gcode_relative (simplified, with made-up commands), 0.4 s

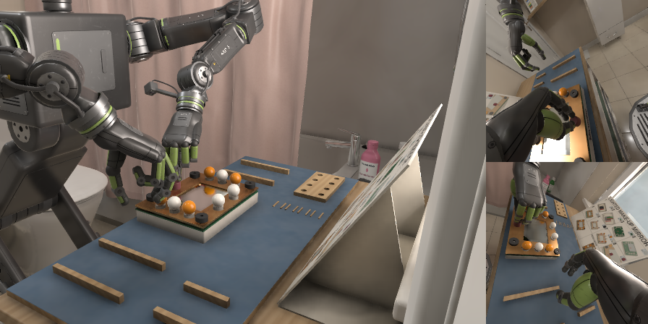R 452 -212 138, -1 0 -100, 58 82 -1, 37, tips 15 21 124, 24 73 125, 6 73 125, -10 40 66, -21 39 59. L 357 -2 87, 0 0 -100, -34 94 -1, 4, tips 15 -36 125, 24 -54 126, 6 -56 126, -10 -40 66, -21 -39 59. Base. Camera 894 -661 423, -46 82 -34, 87 50 3

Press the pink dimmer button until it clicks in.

T1 G91 G1 X-0.4 Y0.0 Z0.2 A0.0 B0.0 C0.0 S37.1
T2 G91 G1 X-0.5 Y0.1 Z-12.2 A0.0 B0.0 C0.0 S0.0
T2 M100 (thumb) 0.1 -5.4 -1.9
T2 M100 (index) -0.7 2.9 -0.8
T2 M100 (middle) 0.1 3.6 -1.5
